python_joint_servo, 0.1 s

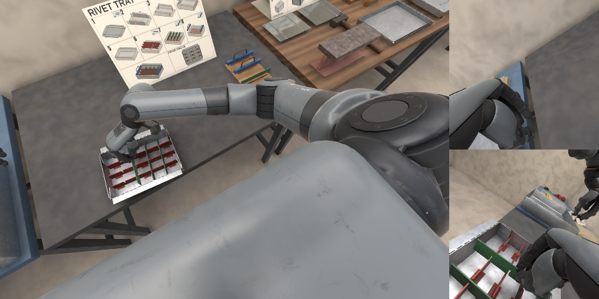R joints 45 23 -61 87 81 -53 -35, 475 117 857, -13 13 -98, -1 99 13, 0, tips 17 41 122, 24 53 124, 6 52 124, -13 42 57. L joints 41 86 -66 106 44 -44 71, 597 414 949, 0 0 -100, -96 -28 0, 12, tips 16 -32 123, 25 -61 125, 6 -61 125, -13 -40 67. Torso joints 725. Base. Camera 103 -30 1457, 36 -21 -91, -50 -87 0
right.servo_j([0.793, 0.407, -1.070, 1.524, 1.413, -0.932, -0.615])
right.gripper.move(0.000)
right.move_thumb(0.017, 0.041, 0.122)
right.move_index(0.024, 0.053, 0.124)
right.move_middle(0.006, 0.052, 0.124)
right.move_ring(-0.013, 0.042, 0.057)
left.servo_j([0.714, 1.504, -1.153, 1.842, 0.764, -0.762, 1.245])
left.gripper.move(0.012)
left.move_thumb(0.016, -0.032, 0.123)
left.move_index(0.025, -0.061, 0.125)
left.move_middle(0.006, -0.061, 0.125)
left.move_ring(-0.013, -0.040, 0.067)
torso.move(0.725)
base.move(0.000, 0.000, 0.000)

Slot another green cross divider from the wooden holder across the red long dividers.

right.servo_j([0.785, 0.392, -1.077, 1.494, 1.414, -0.921, -0.639])
right.move_thumb(0.023, 0.074, 0.104)
right.move_index(0.022, 0.034, 0.115)
right.move_middle(0.006, 0.035, 0.113)
right.move_ring(-0.013, 0.041, 0.057)
left.move_index(0.024, -0.061, 0.125)
left.move_middle(0.006, -0.061, 0.124)
left.move_ring(-0.013, -0.040, 0.066)
